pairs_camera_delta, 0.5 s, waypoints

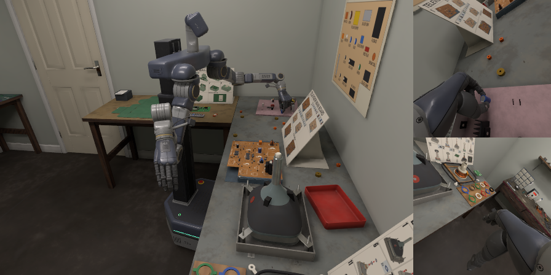R -118 143 881, 6 89 46, 14 45 -88, 96, tips 15 -12 123, 21 106 124, 4 106 125, -13 107 122, -28 104 102. L 547 -197 1769, 6 89 46, -25 -43 87, 4, tips 15 -33 124, 16 -60 125, 6 -44 64, -10 -41 58, -21 -41 52. Base. Camera 1443, -6 -89 -46

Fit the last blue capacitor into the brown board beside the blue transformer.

L: position x=-2 y=-27 z=-14 grip=-4 thumb thumb_x=+1 thumb_y=-11 thumb_z=-4 index index_x=+1 index_y=+11 index_z=-4 middle middle_x=+0 middle_y=-1 middle_z=-2 ring ring_x=-1 ring_y=-2 ring_z=-2 little little_x=+0 little_y=+0 little_z=+0 | base forward=+0 left=+0 turn_left=+0.0
